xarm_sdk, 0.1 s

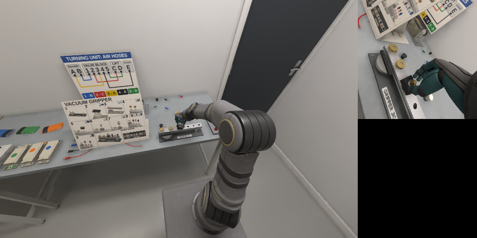R 500 31 955, 3 0 -100, 90 44 2, 22, tips 12 22 104, 17 56 105, 3 57 105. Base. Camera 18 142 1517, 68 -15 -72, -21 -98 0
arm.set_servo_cartesian([500.5, 31.0, 954.7, 178.8, 0.8, 115.9])
arm.set_gripper_position(228)
arm.move_thumb(12.2, 22.4, 104.5)
arm.move_index(17.4, 55.7, 105.3)
arm.move_middle(3.1, 57.4, 105.2)
base.move(0.0, 0.0, 0.0)

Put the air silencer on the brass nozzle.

arm.set_servo_cartesian([501.8, 29.0, 978.4, 178.8, 0.9, 115.4])
arm.set_gripper_position(264)
arm.move_thumb(13.2, 19.4, 104.5)
arm.move_index(17.4, 58.7, 105.3)
arm.move_middle(3.1, 58.4, 105.2)
